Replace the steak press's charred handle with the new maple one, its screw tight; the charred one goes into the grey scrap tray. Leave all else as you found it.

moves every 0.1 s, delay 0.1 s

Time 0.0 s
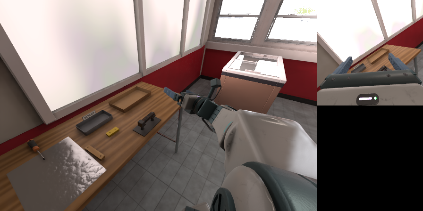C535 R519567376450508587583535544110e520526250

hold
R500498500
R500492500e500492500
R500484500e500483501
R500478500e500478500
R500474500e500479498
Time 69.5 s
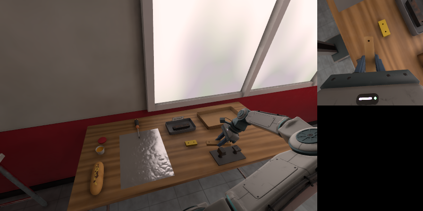C535 R594661385460592502505500600027e604573304

R551508501500493499500e508527512
R540515501500497499500e507525511
R523518501
R506517500
R498511500
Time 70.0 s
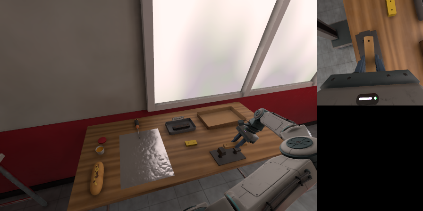C535 R618667384462592497491500600027e608586309

hold
R499501501
hold
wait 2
R500501499
R502502498500501500500
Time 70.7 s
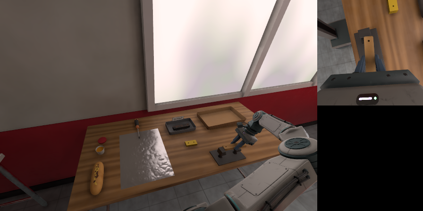C535 R618670384462593497491500600027e608587309

R503504498500502500500
R503504498
R501503499
R500503500
R500503500
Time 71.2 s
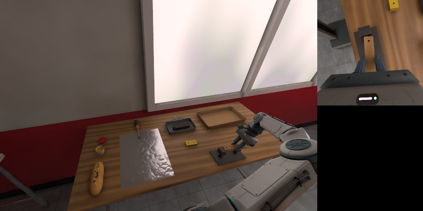C535 R619671384462592498493500600027e609588309

R500503500
R500503500
R499503500
R500499500
R500499500
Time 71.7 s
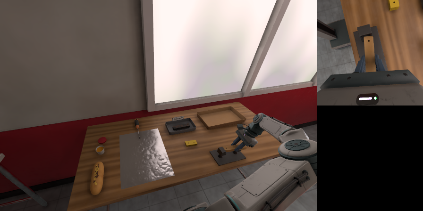C535 R619673384461592498493500600027e609589309

hold
hold
hold
hold
R499500498500501501500
R497500497
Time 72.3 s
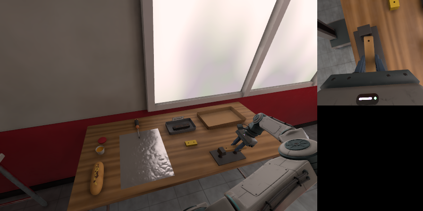C535 R619673384462592498493500600027e609589309

R497500497
R497499497
R497500497
R498500497
R497500497
